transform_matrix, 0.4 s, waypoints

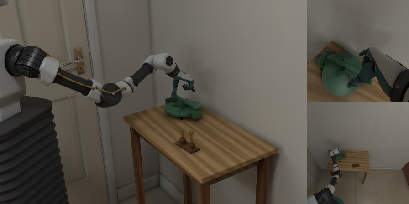R 591 -567 103, 5 0 -100, 82 -57 4, 71, tips 15 -12 123, 15 106 124, 6 43 76, -10 40 66, -22 39 59. Base. Camera -1026 -1244 810, 82 43 -39, 44 -90 -6
matrix: 0.572 0.819 0.047 0.591 0.820 -0.573 -0.005 -0.567 0.023 0.041 -0.999 0.103; gripper: 0.071; thumb: 0.015 -0.012 0.123; index: 0.015 0.106 0.124; middle: 0.006 0.043 0.076; ring: -0.010 0.040 0.066; little: -0.022 0.039 0.059
base: 0.000 0.000 0.000

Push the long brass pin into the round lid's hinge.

matrix: 0.621 0.784 -0.018 0.562 0.782 -0.621 -0.047 -0.582 -0.048 0.015 -0.999 0.104; gripper: 0.049; thumb: 0.015 0.005 0.125; index: 0.015 0.092 0.126; middle: 0.006 0.043 0.074; ring: -0.010 0.040 0.065; little: -0.022 0.039 0.060
